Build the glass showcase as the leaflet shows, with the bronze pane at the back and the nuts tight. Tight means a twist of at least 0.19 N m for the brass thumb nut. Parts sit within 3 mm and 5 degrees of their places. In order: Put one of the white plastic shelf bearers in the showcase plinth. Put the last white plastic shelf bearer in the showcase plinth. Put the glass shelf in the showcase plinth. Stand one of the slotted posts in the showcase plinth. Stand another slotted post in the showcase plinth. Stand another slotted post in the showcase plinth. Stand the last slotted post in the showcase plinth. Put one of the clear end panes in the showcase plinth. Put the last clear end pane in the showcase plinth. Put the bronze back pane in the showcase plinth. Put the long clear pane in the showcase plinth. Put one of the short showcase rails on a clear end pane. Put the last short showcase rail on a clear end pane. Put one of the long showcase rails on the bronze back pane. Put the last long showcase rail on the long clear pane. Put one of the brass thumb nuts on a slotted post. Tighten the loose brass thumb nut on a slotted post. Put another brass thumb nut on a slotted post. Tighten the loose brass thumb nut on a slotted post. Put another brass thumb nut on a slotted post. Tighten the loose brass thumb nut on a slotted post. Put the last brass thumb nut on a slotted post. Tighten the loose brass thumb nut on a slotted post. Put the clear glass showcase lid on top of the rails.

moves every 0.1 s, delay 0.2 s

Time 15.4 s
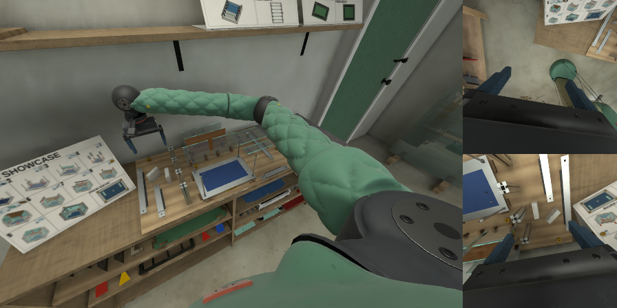C543 R410609375500600500411500455110e535574392 L315528258500600500589500545110e338501136 E473543

R490525502500519500460
R485537504500527500460
R482547505500534500463
R480549505501536501500
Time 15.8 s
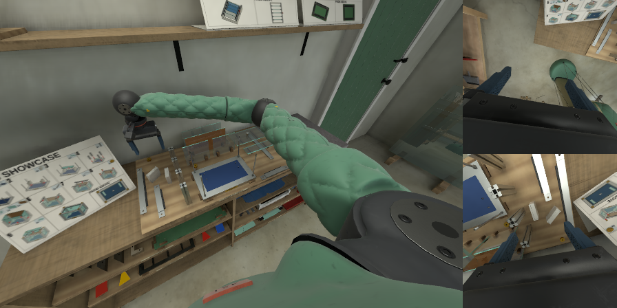C543 R408616376500600500405500469083e532577391 L315527258500600500589500545110e337501136 E473543

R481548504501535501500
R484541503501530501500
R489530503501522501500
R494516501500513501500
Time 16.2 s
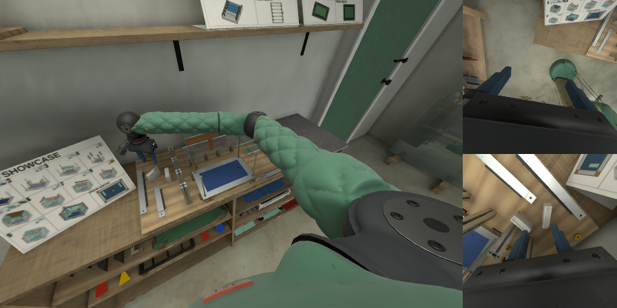C543 R399637378500600500402501520046e525589387 L315528258500600500589500545110e338500136 E473543

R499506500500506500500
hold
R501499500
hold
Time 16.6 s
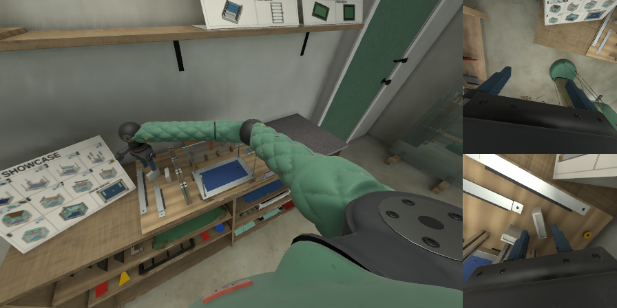C543 R395647379500600500410500543046e522595384 L315527258500600500589500545110e338500136 E473543

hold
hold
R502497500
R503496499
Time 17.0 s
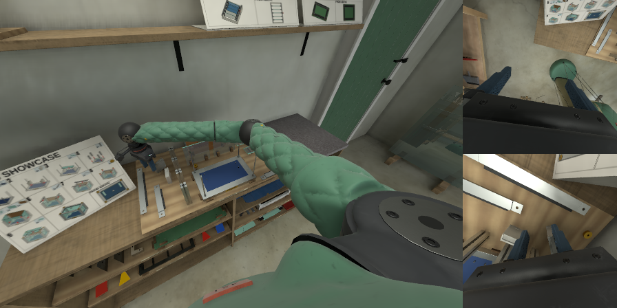C543 R395647379500600500410500543046e522595384 L315527258500600500589500545110e338500136 E473543

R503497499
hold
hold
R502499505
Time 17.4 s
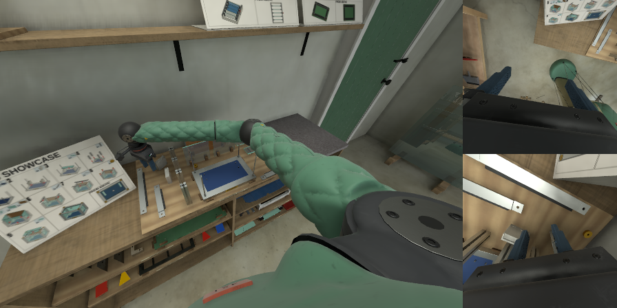C543 R395646379500600500410500543046e522595385 L315527258500600500589500545110e338500136 E473543

R502499512500501501500
R504499522
R505499531e497498500
R505499536e495497500
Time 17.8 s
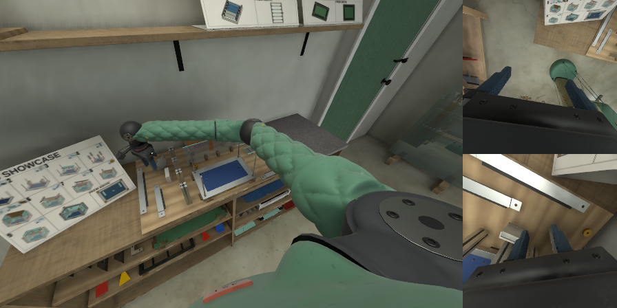C543 R396647381500600500410500543046e523594385 L315528258500600500589500545110e338500136 E473543

R504499534e494499499
R503498525
R503498516
R502498507
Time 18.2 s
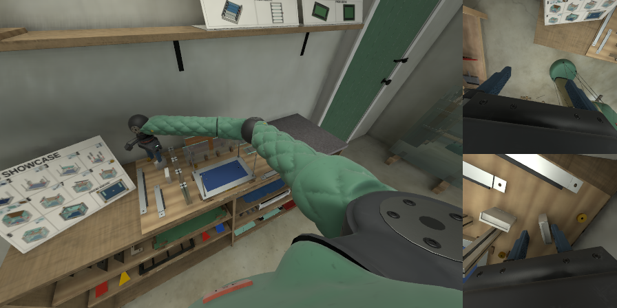C543 R397647396500600500410500543046e524593385 L315528258500600500589500545110e338501136 E473543

hold
hold
L502498499
R501499499
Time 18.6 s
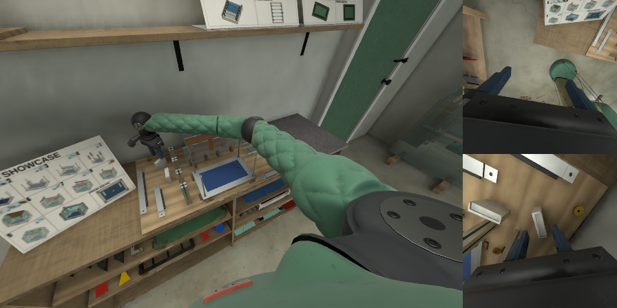C543 R397647400500600500410500543046e524593386 L315528258500600500589500545110e338501136 E473543

R501504499
R501510499
R501516499
R501519499
R501516499
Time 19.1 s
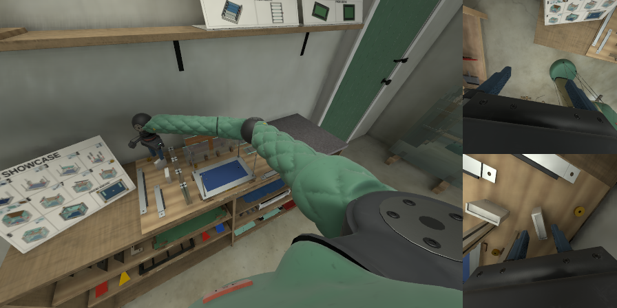C543 R397649400500600500410500543046e524594385 L315528258500600500589500545110e338501136 E473543

R502511500
R502505500
hold
hold
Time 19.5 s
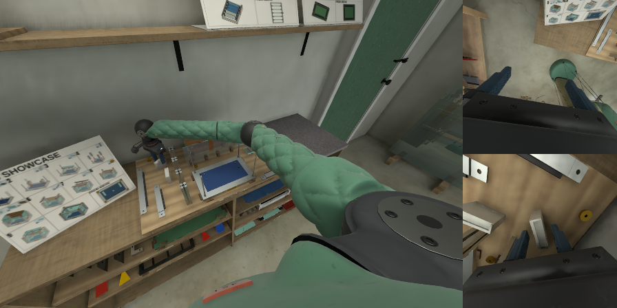C543 R397657400500600500410500543046e524597384 L315528258500600500589500545110e338501136 E473543

R501498499500500500460
R501498499500500500460
R501499499500500500460
R502499500500500500479
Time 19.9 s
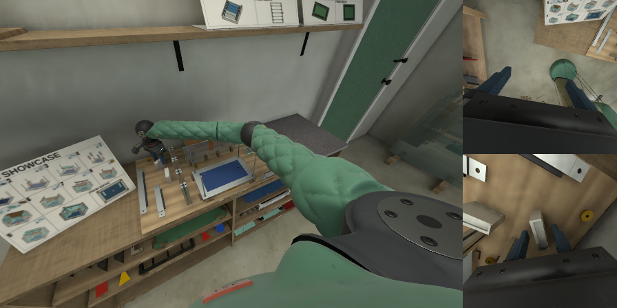C543 R397657400500600500410500543043e524597384 L315527258500600500589500545110e338501136 E473543

hold
hold
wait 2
R501492499
R501483499
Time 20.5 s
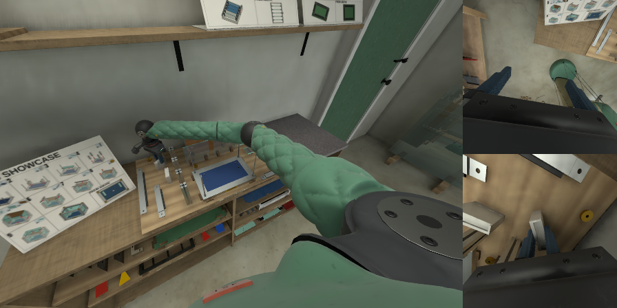C543 R397657400500600500410500543019e524597384 L315528258500600500589500545110e338501136 E473543

R501468500
R502455500
R502447499
R502445498
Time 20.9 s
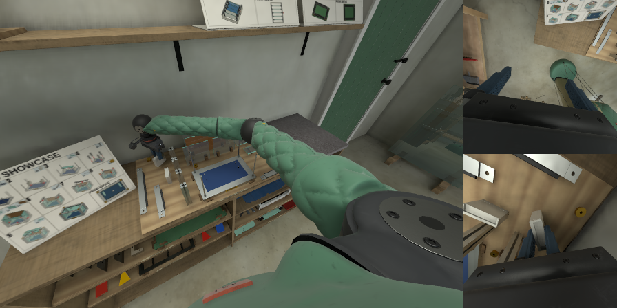C543 R397648400500600500410500544019e524594385 L315528258500600500589500545110e338501136 E473543

R507446497500502500500
R514451495500506500500e503486504
R525461492500521500500e513494504
R534476488499536500500
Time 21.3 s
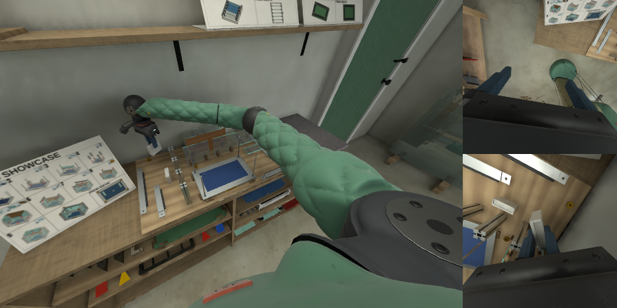C543 R399625399500600500411499546019e525583389 L315528258500600500589500545110e338501136 E473543

R541484486499542500500e529500504
R545487484499544500500e535490506
R546488484500543499500
R546489483500543499500e537491503
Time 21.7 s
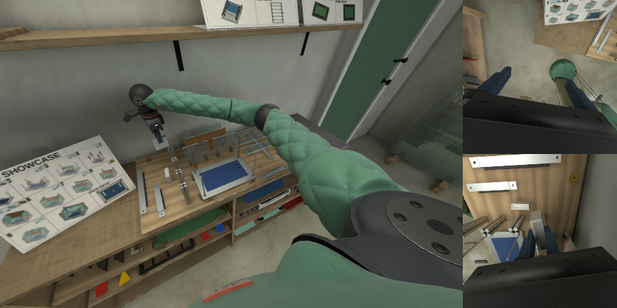C543 R414615394499600500446499584019e537581391 L315527258500600500589500545110e338501136 E473543

R545490483499543500500e537487502
R545489484499543500500e538492500
R546490484499544500500e535501497
R546490484499544500500e537502496
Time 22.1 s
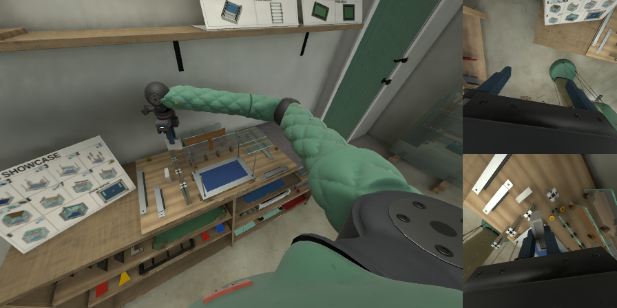C543 R433610387500600501508499600019e556576393 L315528258500600500589500545110e337501136 E473543

R545491485500543500500e535500495
R543493485500541499500e536487496
R538504486499537500500e534486495
R530519489499529500500
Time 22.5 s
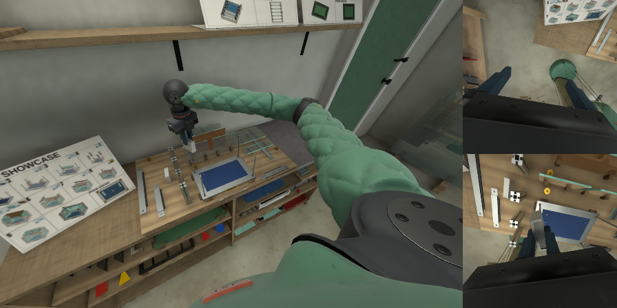C543 R452606380500600501568500573019e574575391 L314527258500600500589500545110e337501136 E473543

R518537493499516500500
R507548498500505500500
R503555500
R502553500
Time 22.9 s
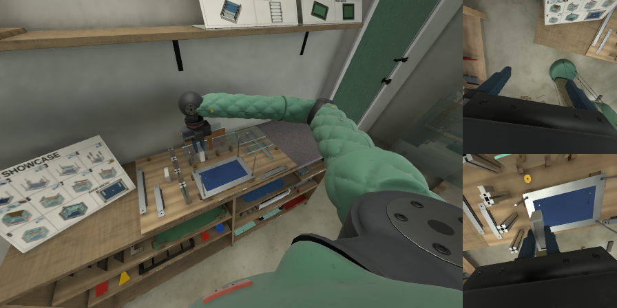C543 R462617377500600500589500546019e587574388 L314527258500600500589500545110e336501137 E473543

R502550499
R501543499e497519495
R501533498e496513497
R501519499
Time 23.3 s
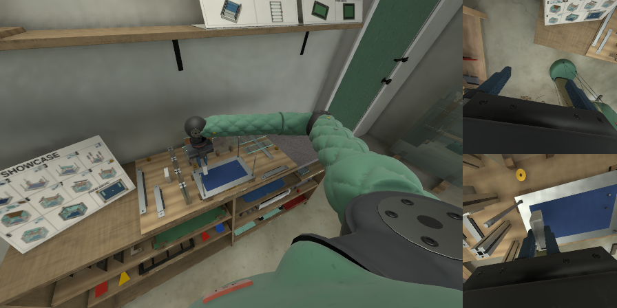C543 R463641377500600500589500546019e589585385 L314527258500600500589500545110e337501136 E473543

R502509500500500500500
hold
hold
hold
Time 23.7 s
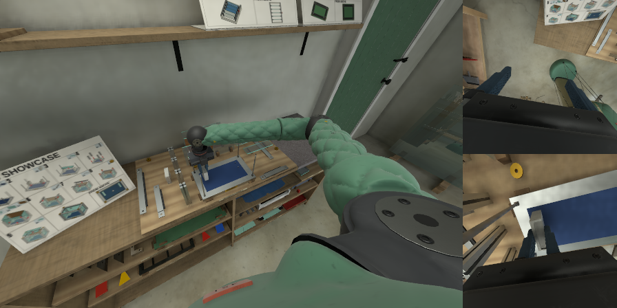C543 R463649377500600500589500546019e589589384 L314527258500600500589500545110e337501137 E473543

R501499500
R501500500
R501501499
R501501499
R501501499
hold
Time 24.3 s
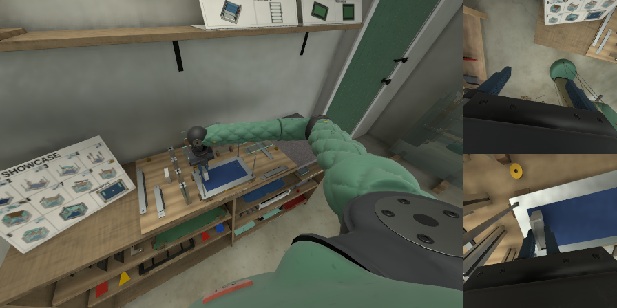C543 R462650377500600500589500546019e589590384 L314527258500600500589500545110e337501137 E473543

R502499499
R502499500
hold
hold
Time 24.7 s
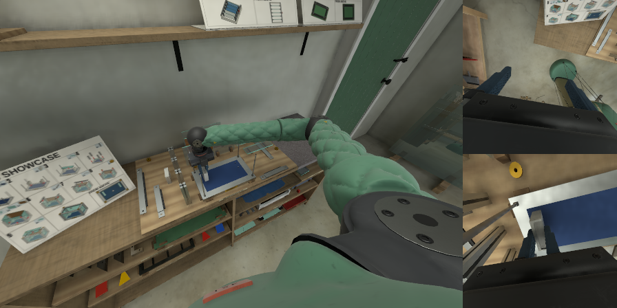C543 R463650377500600500589500546019e589590384 L314527258500600500589500545110e337501136 E473543

R501500500
R501502500
R501503499
R501503499
R501502499
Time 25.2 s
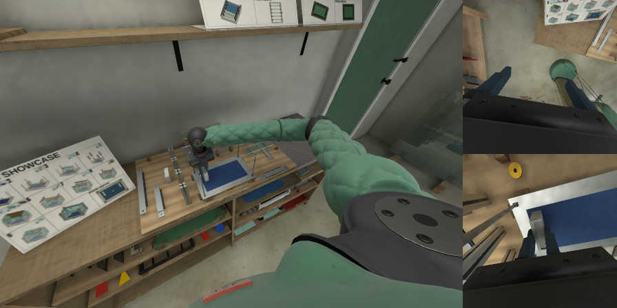C543 R463651377500600500589500546019e589590384 L314527258500600500589500545110e337501137 E473543

hold
hold
R502499500500500500519
hold
hold
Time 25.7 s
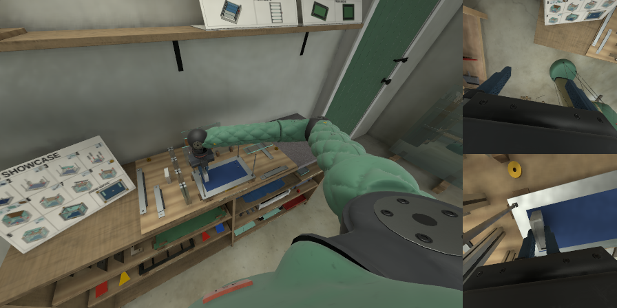C543 R462652377500600500589500546019e589591383 L314527258500600500589500545110e337501137 E473543

R501499499
hold
hold
hold
R501491500
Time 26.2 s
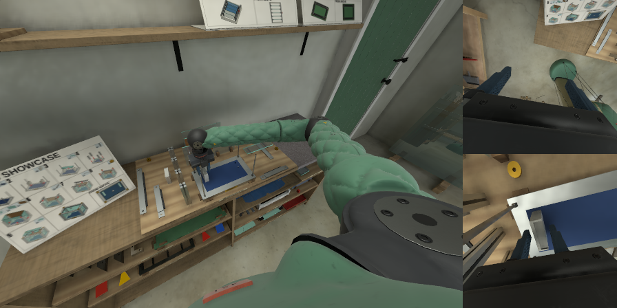C543 R463652377500600500589500546038e589591383 L314527258500600500589500545110e337501137 E473543

R501481500
R502466500
R502453499
R501442499
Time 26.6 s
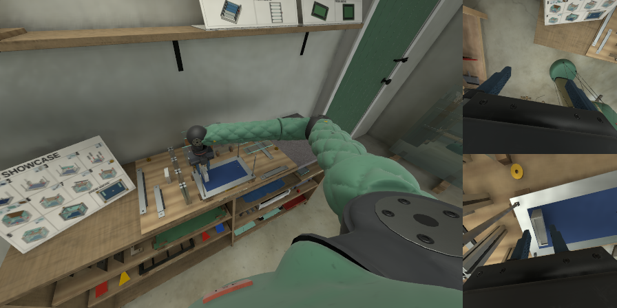C543 R462647377500600500589500546038e589589384 L314527258500600500589500545110e337501136 E473543

R499441499500498500540e491474509
R488448500500490499540e478474512
R475464499500480498540e464482513
R462486499500468497540e449493512
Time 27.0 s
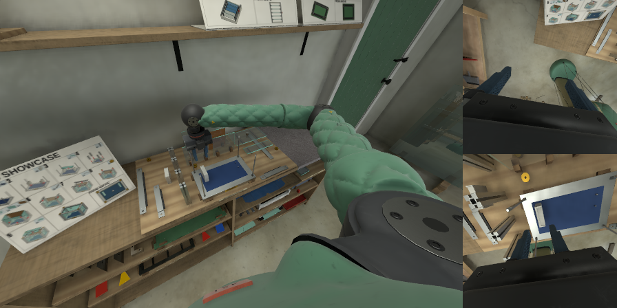C543 R461622377500600501587500549038e588579387 L314527258500600500589500545110e337501137 E473543

R452502499500459496523
R448511499500456495500
R447512498499455495500
R448512498498455496500
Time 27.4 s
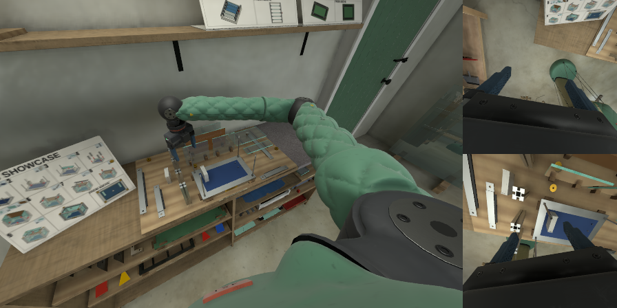C543 R443619377505600502552496585091e569575392 L314528258500600500589500545110e337501137 E473543

R448514498498455496500
R456519499498460496500
R465528500498465496500
R482539501499479498500
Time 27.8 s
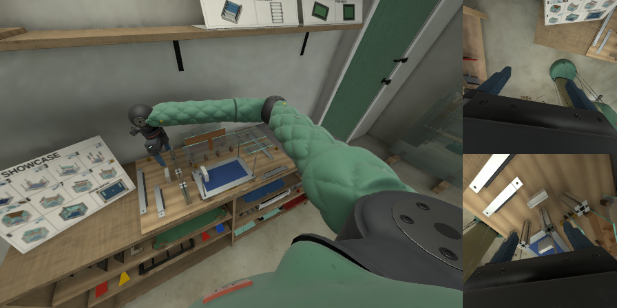C543 R420625376511599504486498599091e542574393 L315527258500600500589500545110e338501136 E473543

R497545502
R504536503
R505521501
R503509499
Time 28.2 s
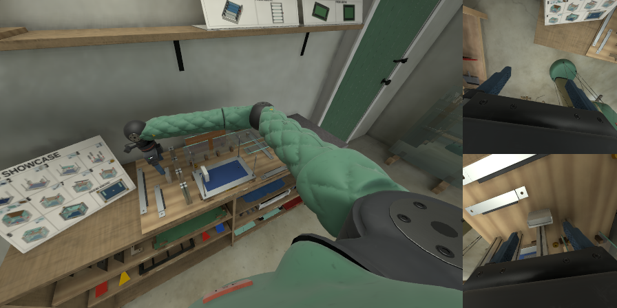C543 R413643377514599505461500592091e532579391 L315527258500600500589500545110e338500137 E473543

R501502499
hold
hold
R502504500
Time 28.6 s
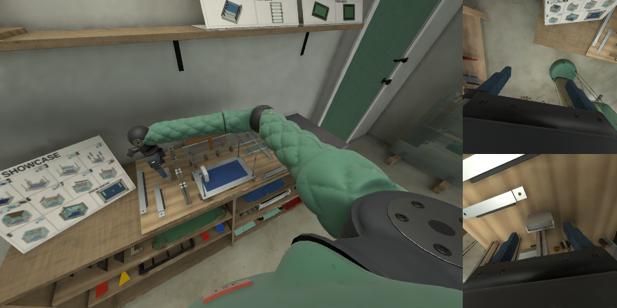C543 R413647377513599505462500592091e532582390 L315527258500600500589500545110e337501136 E473543

R503510500
R504516501
R504519501
R504517500
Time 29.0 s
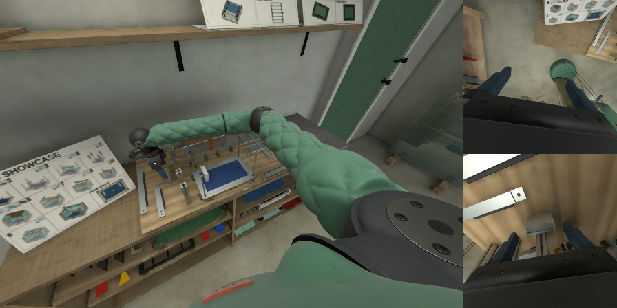C543 R414650377513599506462500592091e532583390 L315527258500600500589500545110e338501136 E473543

R503511500
R502505500
hold
hold
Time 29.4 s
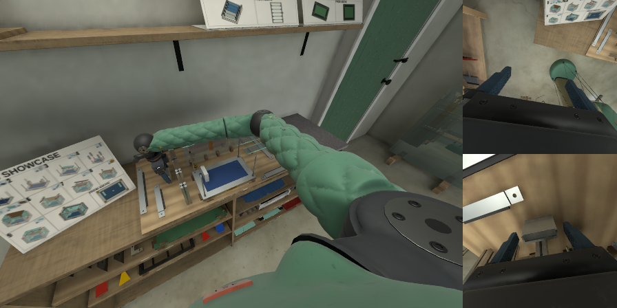C543 R415657377513599505462500592091e533587389 L315527258500600500589500545110e338501136 E473543

R502498499500500500460
R502498499500500500460
R501499500500500501460
R501499500500500501460
R501499499500500500490
